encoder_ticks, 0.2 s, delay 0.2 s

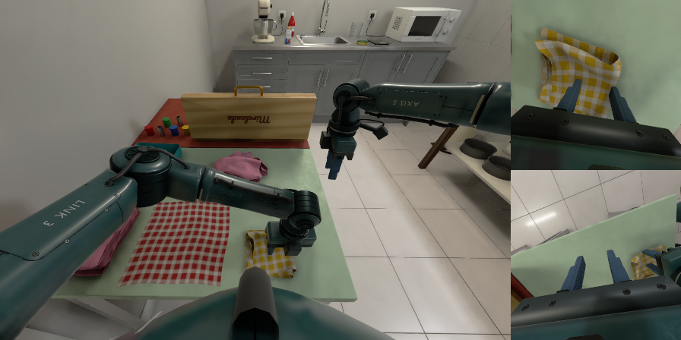R joints 101 35 -112 80 -76 81 -42, 524 -217 965, -9 -2 -100, -99 12 8, 39. L joints 77 -4 -108 87 74 -80 99, 360 -72 817, 7 12 -99, 7 -99 -11, 50. Torso joints 417. Base. Head 0 43. Camera 111 0 1350, 73 0 -68, 0 -100 0
3199,2449,778,2956,1189,2975,1569,39,2922,2005,823,3035,2888,1138,3175,50,417,0,0,2048,2047,2538

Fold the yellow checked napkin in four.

3195,2447,779,2947,1190,2976,1562,39,2899,2001,807,3005,2875,1155,3161,50,415,0,0,2048,2047,2538
